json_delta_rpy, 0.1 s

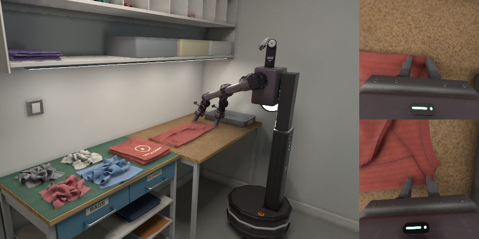R 480 -52 823, 25 0 -97, 1 -100 0, 32. L 701 -43 824, 50 0 -87, 0 -100 -1, 33. Base. Camera -539 2028 1517, 54 -79 -28, -82 -57 3

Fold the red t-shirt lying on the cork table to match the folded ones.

{"right": {"position": {"x": -0.2, "y": 0.3, "z": -0.6}}, "left": {"position": {"x": 1.2, "y": 0.2, "z": -1.4}}}
